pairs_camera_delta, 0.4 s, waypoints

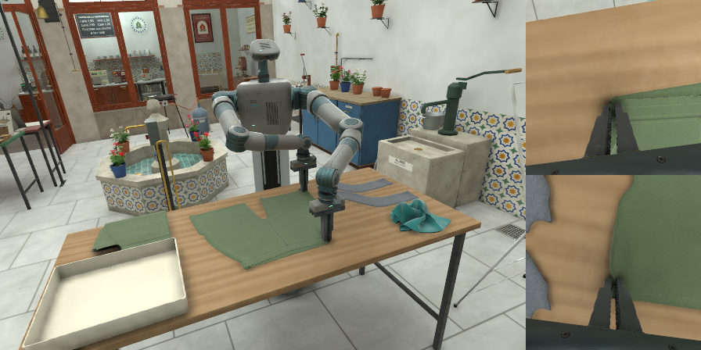R 218 74 1622, 7 92 38, -94 20 -29, 8. L 253 246 1213, 7 92 39, -94 19 -29, 8. Base. Camera 728, -7 -92 -39

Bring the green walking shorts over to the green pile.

R: position x=-31 y=-51 z=-33 rotation rx=+0.3 ry=+0.1 rz=+0.1 grip=-5 | L: position x=-12 y=-24 z=-14 rotation rx=-0.1 ry=+0.2 rz=+0.2 grip=-1 | base forward=+0 left=+0 turn_left=+0.0
